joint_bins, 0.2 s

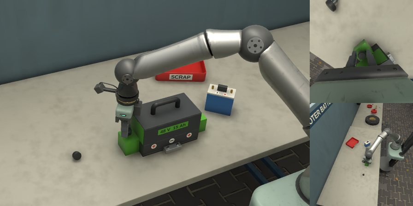R joints -27 48 34 76 -28 64 9, 471 450 923, 0 0 -100, 82 -58 0, 30. Torso joints 493. Camera -519 916 1918, 68 -39 -63, -45 -89 6

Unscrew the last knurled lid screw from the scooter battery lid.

138 134 148 129 111 133 48 47 128
